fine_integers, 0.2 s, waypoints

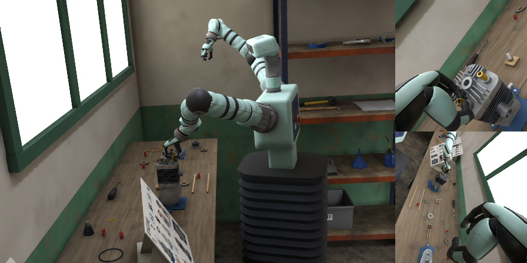R 441 -440 550, 8 -3 -100, 34 94 0, 12, tips 14 22 91, 14 57 92, 6 36 63. L 414 235 223, 0 0 -100, -100 -6 0, 1, tips 17 -29 90, 16 -48 92, 5 -37 54. Base. Camera -304 1953 886, 31 -91 -28, -95 -31 -7
44090,-44037,55014,5266,30102,-196,1159,1437,2228,9079,1427,5668,9180,565,3626,6256,41398,23486,22310,-22844,21536,14,131,1729,-2852,9029,1575,-4751,9184,544,-3733,5388,0,0,0

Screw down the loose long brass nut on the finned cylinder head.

44037,-43927,55076,5263,30086,-213,1168,1467,2147,9040,1428,5670,9175,567,3629,6180,41255,23680,22390,-23170,21184,37,50,1580,-3002,8979,1575,-4551,9134,547,-3686,5349,5,-1,-1
